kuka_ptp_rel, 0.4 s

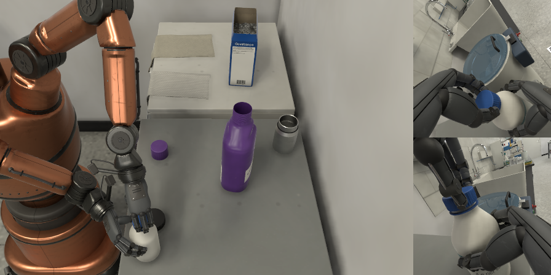R joints -32 113 41 50 -1 -36 17, 421 470 83, 2 93 -37, 100 -3 0, 63, tips 13 3 104, 17 78 105, 3 79 105, -11 78 102. L joints 62 28 25 115 42 -11 -75, 422 463 161, 1 -1 -100, -93 -36 0, 30, tips 14 -21 104, 18 -62 106, 4 -65 105, -10 -57 102. Torso joints 235. Camera 953 620 1033, -68 1 -73, 1 100 1

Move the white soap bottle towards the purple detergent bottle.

R: PTP_REL {A1 -0.05, A2 0.01, A3 0.00, A4 -0.02, A5 0.05, A6 -0.02, A7 -0.03}
R: GRIP(48.0)
L: PTP_REL {A1 4.25, A2 1.43, A3 1.67, A4 -4.53, A5 -9.26, A6 13.38, A7 -7.19}
L: GRIP(15.2)
L: SET_thumb({thumb_x -1.1, thumb_y 0.2, thumb_z -0.4})
L: SET_ring({ring_x -0.6, ring_y -1.9, ring_z -0.2})
